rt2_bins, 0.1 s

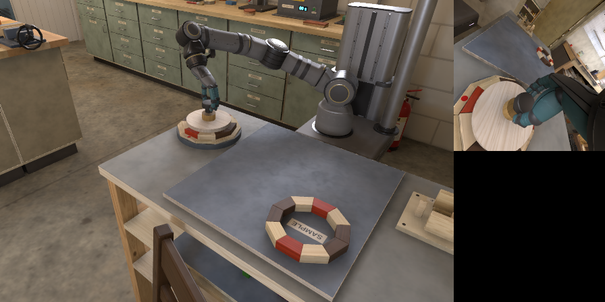R 443 -269 105, 0 1 -100, 36 93 1, 50, tips 13 8 105, 17 71 105, 3 70 105. Base. Camera 1136 350 535, -66 -52 -55, -63 78 1

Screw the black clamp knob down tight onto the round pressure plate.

0 128 127 128 127 128 125 151 128 132 128 128 124 128 128 124 128 128 128 128
